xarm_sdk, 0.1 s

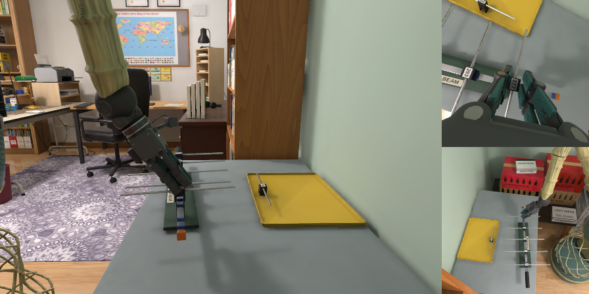R 559 -393 135, 50 -22 -83, -39 -92 0, 23. Camera 310 -981 383, 52 82 -25, 85 -53 0
arm.set_servo_cartesian([559.3, -393.4, 135.3, 179.8, -33.4, -23.1])
arm.set_gripper_position(174)

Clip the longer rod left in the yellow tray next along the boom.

arm.set_servo_cartesian([559.7, -393.2, 129.6, 179.8, -33.4, -23.1])
arm.set_gripper_position(1)
